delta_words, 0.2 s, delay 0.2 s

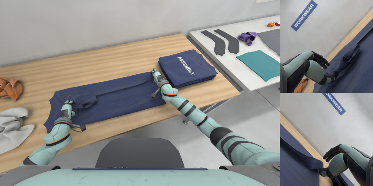R 88 532 459, -22 72 66, -23 -69 68, 29, tips 13 18 104, 18 60 105, 4 60 105. L -363 530 228, -17 83 53, 26 56 -79, 30, tips 13 -18 105, 18 -61 105, 3 -61 106. Base. Head 0 53. Camera 1374, 0 85 52, 100 0 0

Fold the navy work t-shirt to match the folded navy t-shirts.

R right 11 up 13 near 31 tipnear 8 tipright 3 close 1t500500500i500500500m500499500 L right 6 up 11 near 19 tipnear 9 tipright 3 open 1t500500500i500500500m500500500 B500500500
